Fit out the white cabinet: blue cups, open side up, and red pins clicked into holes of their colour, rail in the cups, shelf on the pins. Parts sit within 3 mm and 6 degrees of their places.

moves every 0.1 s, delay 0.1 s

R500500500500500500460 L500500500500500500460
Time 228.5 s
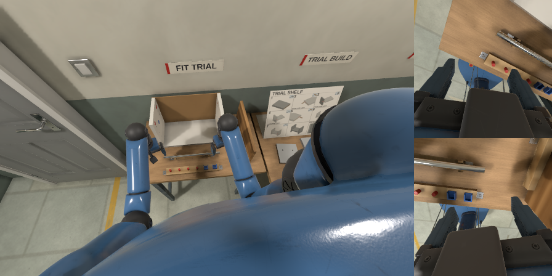C559 R520684340500600501592500540094e545651268 L435684328500600500592500540094e443646252

R499502497503500501460 L498501491502500501460
R499506491507500503460 L496502477505500502460
R498506484510500504500 L494502462508500503500
R498504479511500505460 L491502452510500504460
R497502477511500505463 L490502448511500505467
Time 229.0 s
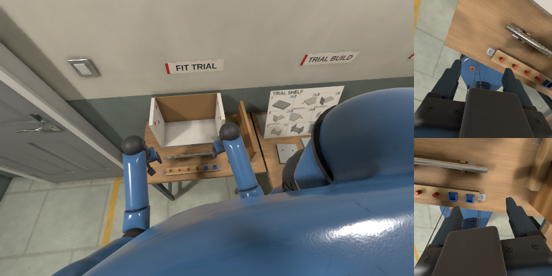C560 R520686335496599511592500540070e548650258 L433685316497600509592500540065e445649239

R497500476511500505500 L491502448511500505500
R497499477510500504500 L490502449511500505500
R498499478509500504500 L490502450510500505500
R498499481508500504500 L492502454509500504500
R498498484506500503500 L493501460508500503500
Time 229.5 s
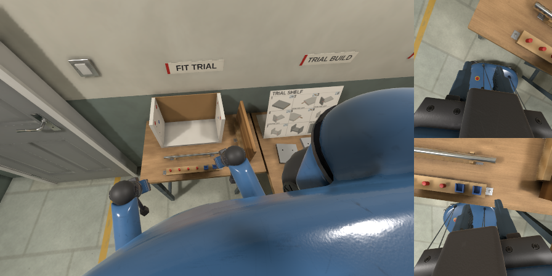C559 R518686323487595530592500540040e559645236 L428686289488595529592500540040e452648199

R499498490504500502500 L495500474505500503500
L498500490
hold
hold
hold
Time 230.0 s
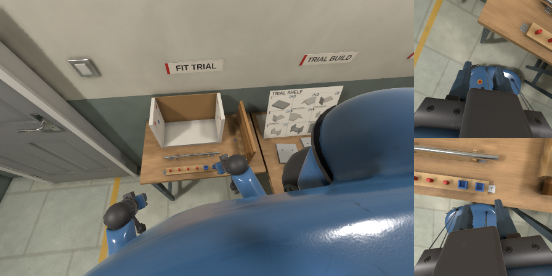C559 R518686319485593534592500540040e565641230 L426686279485593535592500540040e459641183

R500500499
L501500498
hold
L500500499
hold
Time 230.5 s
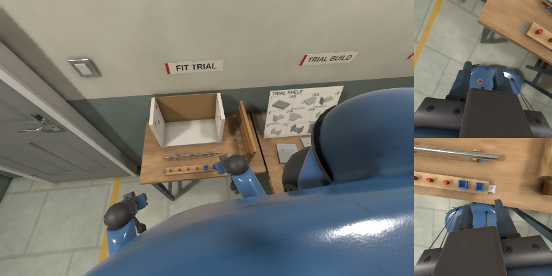C559 R518686319485593534592500540040e565641230 L426686279485593535592500540040e459641184

hold
hold
B501500499
B506501492
B514504480
